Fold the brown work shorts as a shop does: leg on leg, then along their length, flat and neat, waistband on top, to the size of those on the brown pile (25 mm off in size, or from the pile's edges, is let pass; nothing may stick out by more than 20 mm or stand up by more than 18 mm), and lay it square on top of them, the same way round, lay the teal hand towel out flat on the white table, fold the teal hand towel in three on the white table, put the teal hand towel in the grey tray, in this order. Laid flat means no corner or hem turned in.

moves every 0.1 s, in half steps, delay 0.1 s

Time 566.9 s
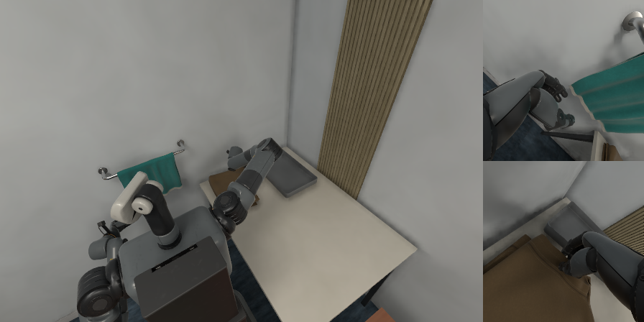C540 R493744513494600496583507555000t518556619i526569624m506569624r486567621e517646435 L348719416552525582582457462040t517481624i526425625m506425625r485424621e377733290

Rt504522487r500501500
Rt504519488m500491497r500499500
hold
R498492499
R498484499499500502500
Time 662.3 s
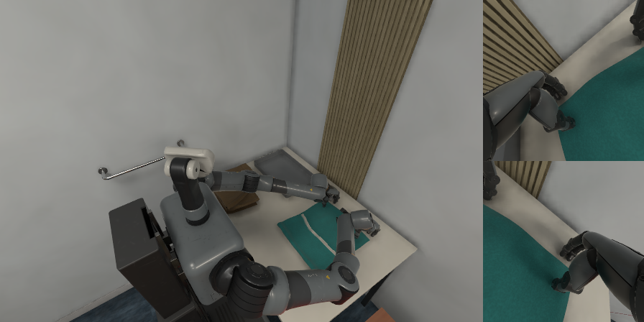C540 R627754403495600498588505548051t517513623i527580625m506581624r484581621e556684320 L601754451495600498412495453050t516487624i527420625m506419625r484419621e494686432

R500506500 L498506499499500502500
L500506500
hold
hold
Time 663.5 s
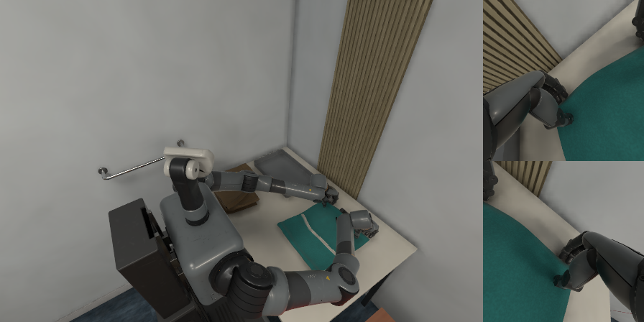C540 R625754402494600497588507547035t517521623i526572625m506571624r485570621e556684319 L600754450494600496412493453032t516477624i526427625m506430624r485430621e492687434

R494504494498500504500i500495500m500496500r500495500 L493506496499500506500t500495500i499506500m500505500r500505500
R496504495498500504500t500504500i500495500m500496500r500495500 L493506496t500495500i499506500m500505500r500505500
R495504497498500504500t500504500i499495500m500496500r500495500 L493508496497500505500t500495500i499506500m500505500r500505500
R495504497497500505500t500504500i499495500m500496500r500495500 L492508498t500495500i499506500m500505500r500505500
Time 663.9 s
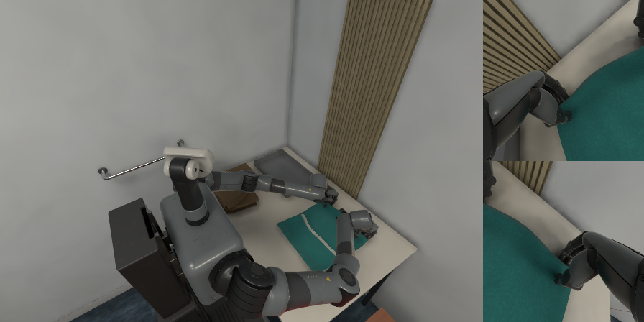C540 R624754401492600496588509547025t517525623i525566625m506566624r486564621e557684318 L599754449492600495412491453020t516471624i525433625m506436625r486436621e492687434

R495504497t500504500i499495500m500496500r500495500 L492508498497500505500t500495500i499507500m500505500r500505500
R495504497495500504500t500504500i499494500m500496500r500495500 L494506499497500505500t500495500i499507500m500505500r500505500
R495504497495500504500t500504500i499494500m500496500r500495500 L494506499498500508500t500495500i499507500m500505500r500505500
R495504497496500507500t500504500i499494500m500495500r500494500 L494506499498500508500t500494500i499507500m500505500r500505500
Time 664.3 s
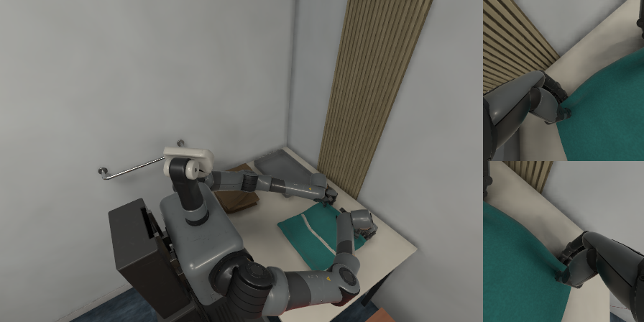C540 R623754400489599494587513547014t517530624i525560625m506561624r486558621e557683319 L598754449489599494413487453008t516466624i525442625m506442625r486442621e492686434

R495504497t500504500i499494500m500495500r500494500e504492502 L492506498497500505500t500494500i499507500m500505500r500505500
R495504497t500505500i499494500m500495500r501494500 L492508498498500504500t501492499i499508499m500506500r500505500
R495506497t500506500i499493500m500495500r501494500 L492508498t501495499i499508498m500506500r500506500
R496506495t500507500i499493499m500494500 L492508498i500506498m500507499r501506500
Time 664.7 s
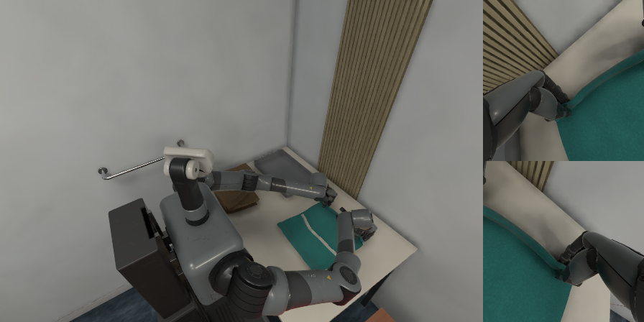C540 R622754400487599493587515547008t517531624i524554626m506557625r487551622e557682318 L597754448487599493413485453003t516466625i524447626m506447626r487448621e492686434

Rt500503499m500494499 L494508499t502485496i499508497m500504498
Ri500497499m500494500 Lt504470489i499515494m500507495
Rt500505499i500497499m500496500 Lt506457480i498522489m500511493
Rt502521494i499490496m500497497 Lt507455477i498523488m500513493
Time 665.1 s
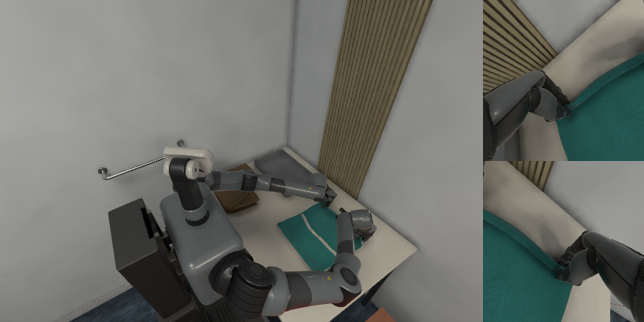C540 R621754400487599493587515547004t517530625i524552625m506551625r487548621e557682318 L596754448487599493413485454000t516465625i524450625m506447625r487452621e492687434

Rt504534487i499483492m500494495 Lt507456478m500513493
Rt506543479i498476488m500490493
L499506502
hold
hold
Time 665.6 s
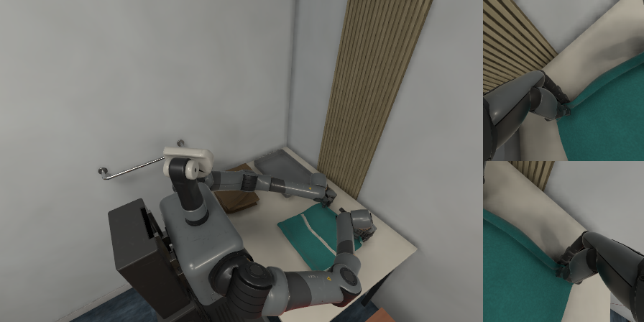C540 R621754400487599493587515547001t517535624i524552625m506552624r487548621e557682318 L596754448486599493413485454000t516463625i524448625m506446625r487452621e492687434

R499498497 L497500501
R497490496 L496492500
R495482497 L494484499
R493476496 L490478497
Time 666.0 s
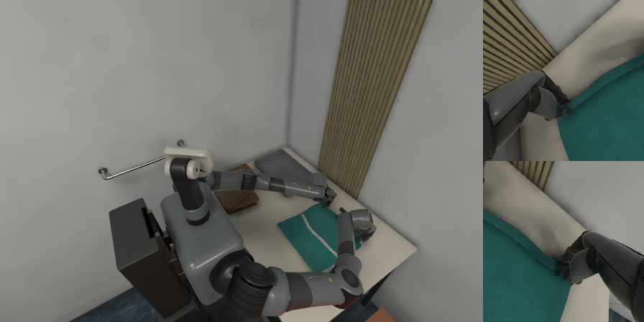C540 R621752399487599493587515547000t517535624i524552625m506552624r487548621e558682316 L595753448486599492413484453000t516463625i524448625m506446626r487452621e490687436

R491474495 L490474497e488494523
R493476496 L491474495
R496480495 L495478497
R497484496 L495486497
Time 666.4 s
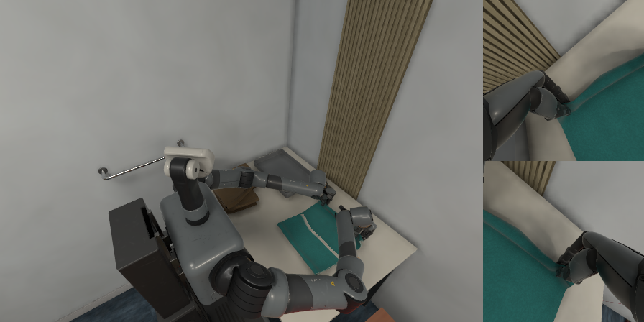C540 R619747398487599493587515547000t517535624i524552625m506552624r487548621e559680312 L594747447487599493413485453000t516463625i524448625m506446626r487452621e488686440

R496490498 L496492500
hold
L500500500
hold
hold
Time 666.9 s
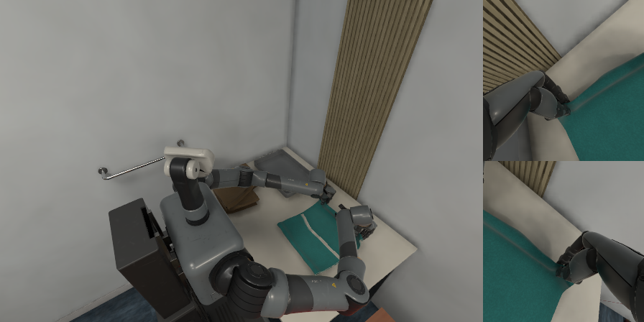C540 R619746398487599493587515547000t517535624i524552625m506552624r487548621e559680312 L593746447486599492413484453000t515463625i524448625m506446626r487452621e487686441

hold
hold
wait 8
R495490497499500502500 L495488497499500502500
R488480493 L487478495
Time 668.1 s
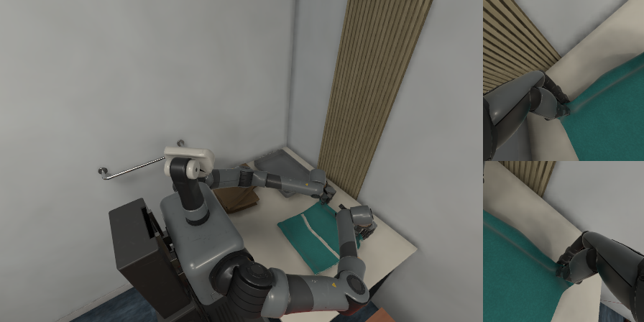C540 R618745398486599493587516547000t517535624i524552625m506552624r487548621e559680311 L593746446486599492413484453000t515463625i524449625m506446626r487452621e487686441

R482472490499500502500 L483472493499500502500
R479470489498500504500 L480470491498500504500
R477470488497500505500 L478468490498500504500
R475470487 L474468488498500504500
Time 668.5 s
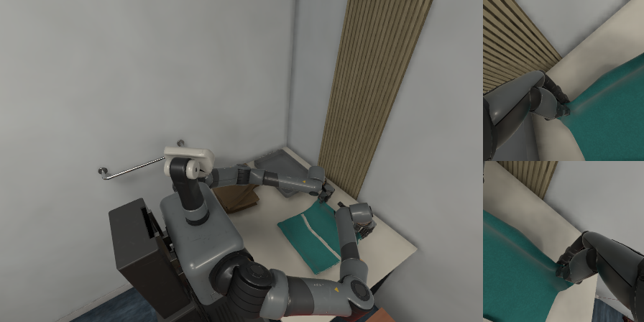C540 R614739396484598492587518547000t517535624i524552625m506552624r487548621e560678306 L589739445484598491413482454000t515463625i524449625m506446626r487452621e483686445

R472470485498500504500 L471470486497500505500
R468474483497500505500e505484473 L469472486497500505500
R465480481497500505500 L466478484497500505500
R462486482497500505500 L463486484497500505500
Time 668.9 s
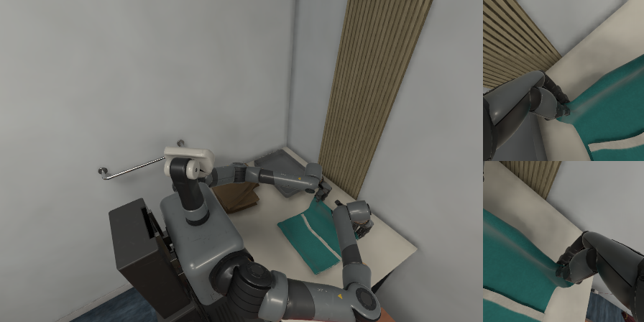C540 R607733392482598491586521546000t517535624i524552625m506552624r487548621e561675300 L582733441482598490414479454000t515463625i524449625m506446626r487452621e479687449

R459492480496500507500 L460494481497500505500
R457494479496500507500 L457496479496500507500
R452498476497500505500 L452498479496500507500e473504517
R451498473497500505500 L452496479497500505500
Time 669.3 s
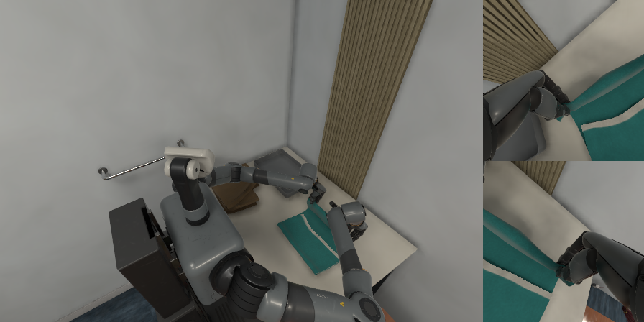C540 R597732387478597489585525546000t517535624i524552625m506552624r487548621e560675294 L573732437478597487415475454000t514462625i524449625m506446626r487452621e473689452

R452498476496498507500 L452498479499500506500
R453500477496500507500 L455500478496500507500
R455502478497500505500 L459504480496500507500
R458506477497500505500 L460506481496502507500
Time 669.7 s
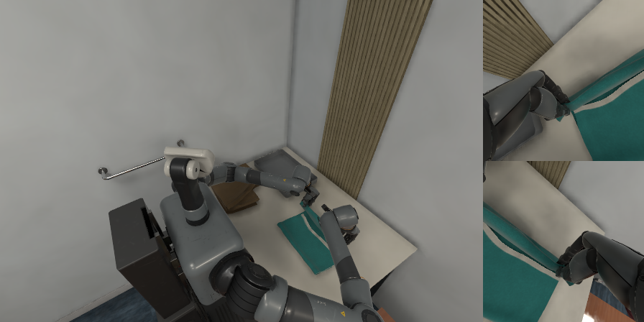C540 R587732382474596487584529545000t517535624i524552625m506552624r487548621e559676288 L563732432474596486416471454000t514462625i524449625m506446626r487452621e467691455

R460512481496500507500 L461510483496502507500
R462516482496500507500 L463516484497500505500
R466520484497500505500e495500484 L466522484497500505500
R468522483497500505500 L467522485497500505500
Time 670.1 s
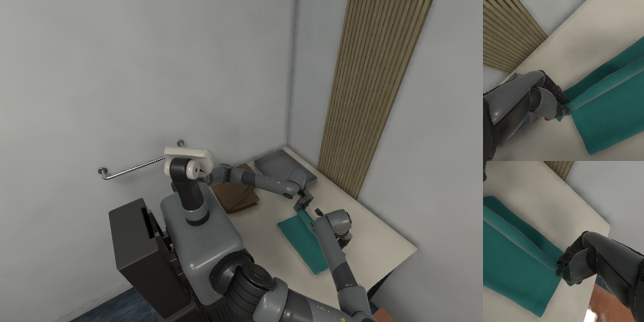C540 R578735378470594485583533545000t517535624i524552625m506552624r487548621e558676284 L555736428471594484417466456000t514462624i524449625m506446626r487452621e462693455

R472522485 L473522487497500505500
R474522486498498504500 L474522488
R477520488498500504500 L478518490498500504500
R481516489498500504500 L481516492498500504500
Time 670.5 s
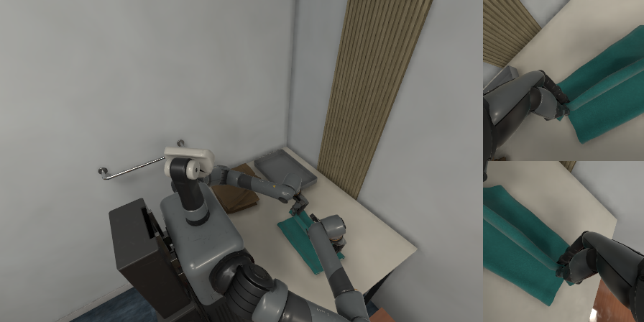C540 R573740375468593483582536544000t517535624i524552625m506551624r487548621e556678282 L549740425468593482418464456000t514462624i524449625m506446626r487452621e458696455

R489510494 L491510495
hold
hold
hold
R496506498499500502500 L496506500499500502500
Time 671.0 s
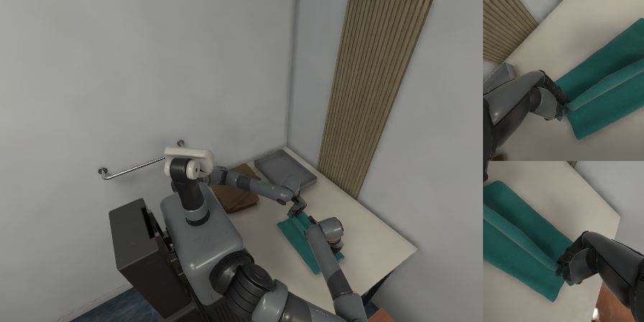C540 R571741375467593483582537544000t517535624i524552625m506551624r487548621e556678281 L548741425467593482418463456000t514462624i524449625m506446626r487452621e458696455

R493512496 L492512498
R489516494498500504500 L489516496498500504500
R489518494498500504500 L489516496498500504500
R489518494498500504500 L489518496498500504500
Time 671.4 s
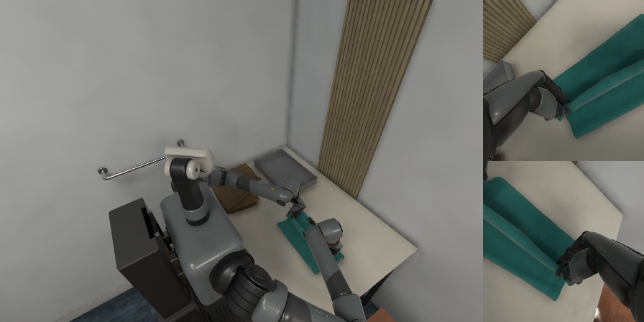C540 R569744374465592482581539544000t517535624i524552625m506551624r487548621e555680281 L546744424465592481419461457000t514462624i524449625m506446626r487452621e456697454

R489518494498500504500 L489518496498500504500
R491516495498500504500 L491516495498500504500
R493514496 L493514496
R495508497499500502500 L494508499499500502500
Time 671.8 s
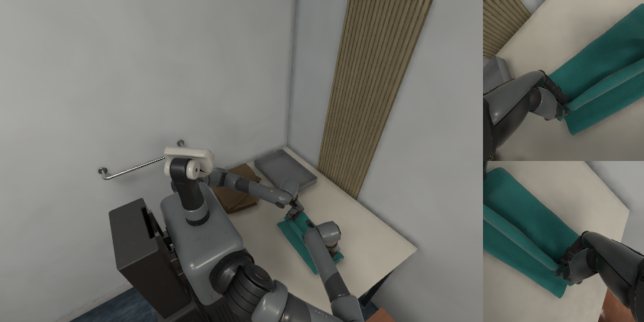C540 R567748373463591481580541543000t517535624i524552625m506551624r487548621e555681281 L544748423463591480420458457000t514462624i524449625m506446626r487452621e455698454

hold
hold
hold
Rt505536483i498479490m500492496r500502500 Lt508464482i498520491m500512494r500498500
R501498498t502517493i500495497m500503499r499511501 L500498500t505484492i500503497m500500497r499492500
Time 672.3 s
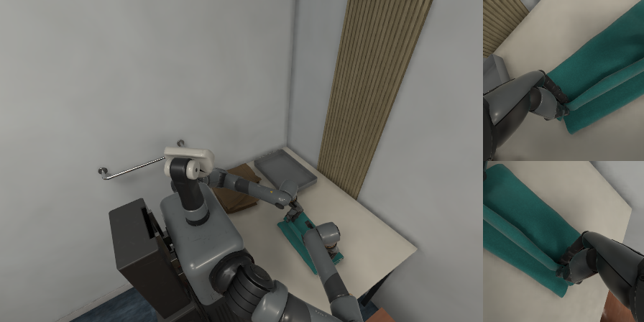C540 R567748373463591480580542543000t517535624i524552625m506552624r487548621e554681281 L544748423463591480420458457000t514462624i524449625m506446626r487452621e455698454

Rt501495499i501513501m500512500r498520500 Lt503508499i501486501m500489499r498483500
Rt500487499i502518500m500517500r498521500 Lt503516500i502481501m500483500r498481500
Rt500484500i502519499m500517500r499513499 Lt503519500i502481500m500484500r499488500
Ri501511498r499506499 Lt501512500i501488499m500491500r499491500
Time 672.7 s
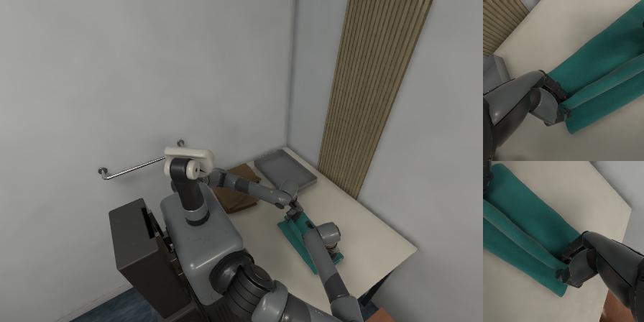C540 R567748372463591480580542543027t517525623i525569625m506568624r485570621e554681281 L544748423463591480420458457028t517475624i525432626m506430625r486433621e455698454

Rt500496500i500504499m500504500 Lt500504500i500496499m500498500
Rr500501500
Rt500501500 Lt500499500m500501500
Ri500499500 Lr500499500
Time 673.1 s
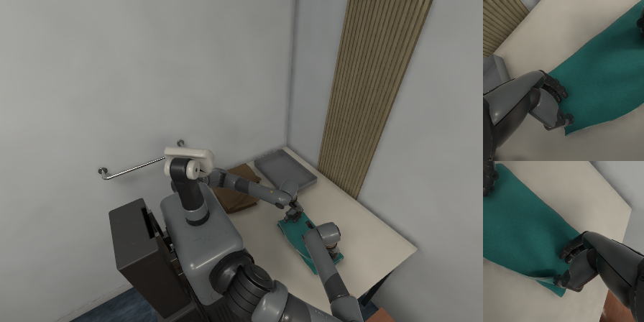C540 R567748372463591480580542543035t517521623i526573624m506573624r485572621e554681281 L544748423463591480420458457035t517479624i526428625m506428625r485428621e455698454

R499498502t500501500i500501500r500498500 L500498500
R497494501t500505499i500499500r500496500 L498496499
R496494498t500500501r500501500 L496494498
R494494494t500502500r500498500 L495494497
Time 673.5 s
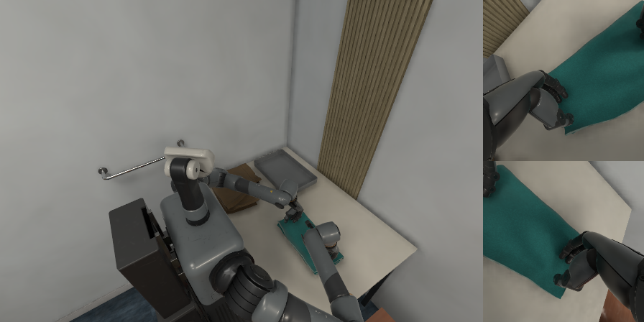C540 R567747373463591480580542543032t517524623i526572624m506573624r485570621e555681281 L543748423463591480420458457035t517479624i526428625m506428625r485428621e455698454

R489496494t500498500r500502500 L489494494
R486496492 L484496491
R481498489t500498500 L481498489
R477498488r500501500 L477498488
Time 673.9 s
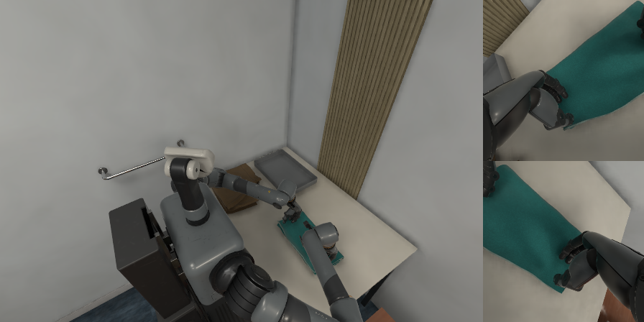C540 R564747371463591481580542543034t517522623i526572624m506573624r485572621e554681279 L540747421463591480420458457035t517479624i526428625m506428625r485428621e453699454

R475498487 L475498487
R475498487 L475498487e485496506
R475498487 L475498487
R475498487 L475498487
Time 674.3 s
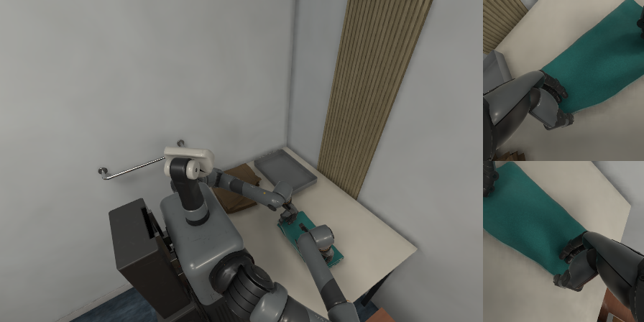C540 R558746368463591481580542543034t517521623i526572624m506573624r485572621e552680276 L535746418463591480420458457035t517479624i526428625m506428625r485428621e449698455

R475498487 L475498487
R476498489 L475498487
R477496488501498498500 L477496488501500498500
R477494488503500495500 L477492488503500495500
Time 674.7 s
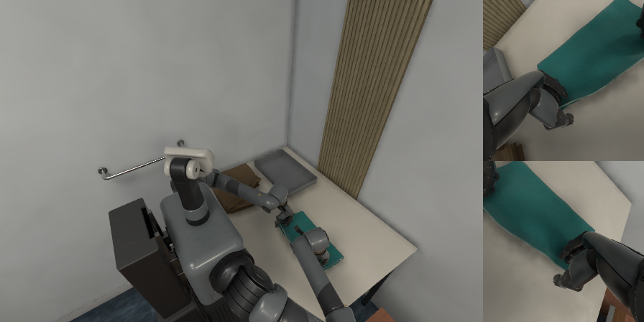C540 R553746365464591481580541544034t517521623i526572624m506573624r485572621e551680272 L530746415464591480420458457035t517479624i526428625m506428625r485428621e445699455

R479486489505500491500 L479484489505500491500
R481474489507500488500e495484479 L481476489507500488500
R486464492509500484500 L486466492509500484500
R492458498511500479500 L493458496511500481500
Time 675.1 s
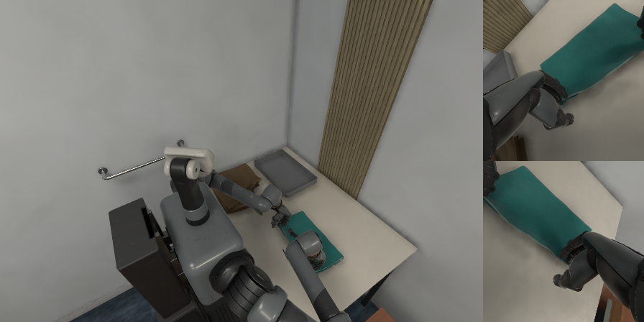C540 R550741363472595485583531545034t517521623i526572624m506573624r485572621e550677268 L526741414472595485416469455035t517479624i526428625m506428625r485428621e440699457

R500458500512500477500 L500456500512500477500
R505462507512498477500e476526485 L507460504512500477500
R511468508512500477500e451572485 L512468507512500477500
R517476507511502479500e451570489 L516476509511500479500
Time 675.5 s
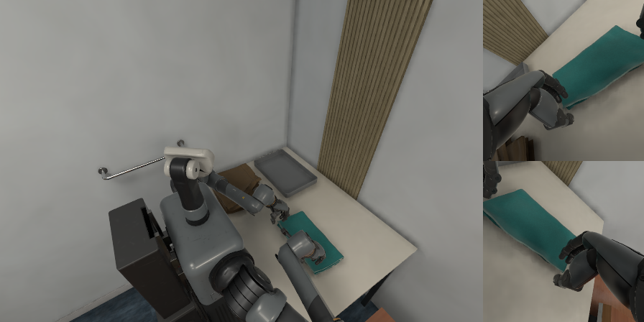C540 R551732365489599495587512548034t517521623i526572624m506572624r485572621e544683264 L528732415489599494413488453035t517479624i526428625m506428625r485428621e437697458

R515484506509500484500e469540494 L512484507509500484500
R507492504505500491500
R502500501 L502500501501500498500
hold
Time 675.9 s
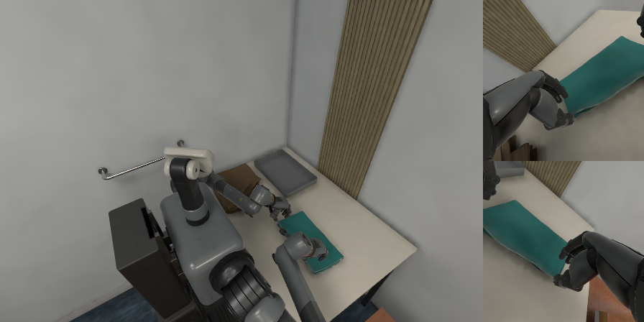C540 R553730365497600499588503547034t517521623i526572624m506572624r485572621e540688263 L530730416497600498412496453035t517479624i526428625m506428625r485428621e437697458

hold
R502506501502500496500t500494500i501506500m500505500r499506500 L501506498502500496500t500505500i500495500m500495500r500495500
R502514501503500495500t500492500i501509500m500508500r499509500 L501514498504500493500t500508500i501492500m500491500r499492500
R504520500505500491500 L503520499503500490500
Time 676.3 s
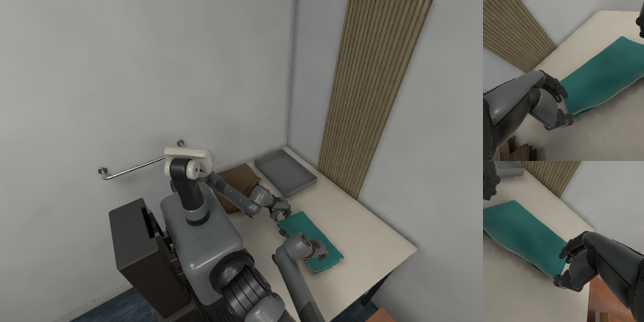C540 R554732365499600500588501547043t517517623i526577624m506577624r485577621e539689263 L530732415499600500412499453043t517483624i526423625m506423625r485423621e436697458

R506522501506500489500t500496500 L503522499503500490500m500496500
R504526502506500489500r500501500 L503526499506500489500
R504528502507500488500 L501530498507500488500
R506532501508500486500 L503532499508500486500e485504494
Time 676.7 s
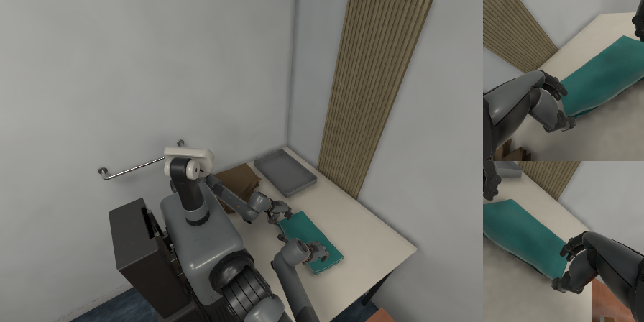C540 R555737366507600504588491547051t517513623i527580624m506580624r484581621e536691261 L531737415507600504412508453051t517487624i527420625m506419625r484420621e433699456

R506532501508500486500 L503534499508500486500e485506494
R504534502508500486500 L503534499506500485500e484510491
R504534502508500486500 L503534499506500485500e485510490
R504534502506500489500 L503534499506500489500
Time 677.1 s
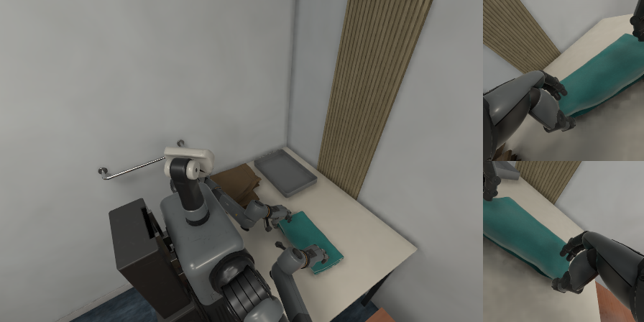C540 R557744366518598510586479546051t517513623i527580624m506580624r484581621e532694260 L532745416518598509414520454051t517487624i527420625m506419625r484420621e429701455

R502532501504500493500 L503534499504500493500
R504530502 L504530502
R504526502 L501528503
R504524502 L502524501
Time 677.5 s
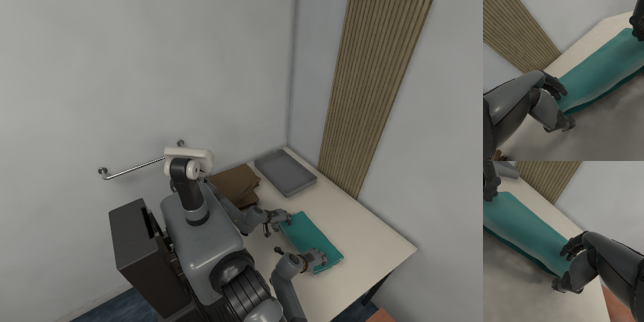C540 R558751367521597511586476546051t517513623i527580624m506580624r484581621e530697261 L533751416521597511414524454051t517487624i527420625m506419625r484420621e428703453

R502518501 L502518501
R500512500 L502510501
hold
hold
